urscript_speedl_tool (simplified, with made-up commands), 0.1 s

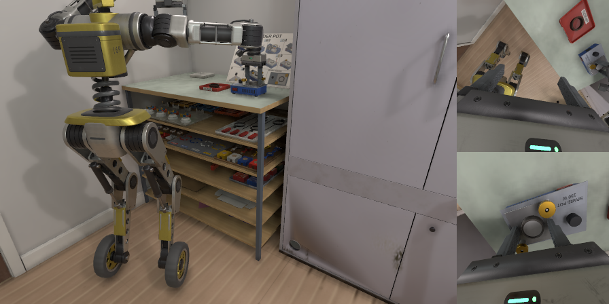R 115 241 1366, 0 100 0, -76 0 65, 58. L -252 -10 1361, 0 100 0, 100 0 2, 110. Base. Camera 1156, -1 41 91, 100 3 0

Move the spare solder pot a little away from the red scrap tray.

right: speedl(in_tool([-0.004, -0.003, 0.000, 0.00, 0.00, 0.00]), a=5)
right: rq_move(175)
left: speedl(in_tool([0.000, 0.000, 0.000, 0.00, 0.00, 0.00]), a=5)
left: rq_move(0)
set_base([0.000, 0.000, 0.00])
